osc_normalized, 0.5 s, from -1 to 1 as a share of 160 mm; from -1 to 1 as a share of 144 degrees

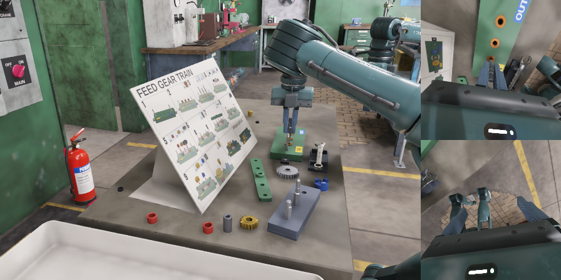R 288 -260 989, 0 0 -100, 0 -100 0, 110. L 455 -56 932, 0 0 -100, -94 -35 0, 10. Base. Camera 93 777 1274, 57 -72 -39, -79 -61 -2

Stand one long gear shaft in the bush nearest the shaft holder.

[0.000, 0.000, 0.000, 0.000, 0.000, 0.000, -1.00, 0.004, 0.000, -0.032, 0.000, 0.001, -0.001, 1.00, 0.000, 0.000, 0.000]
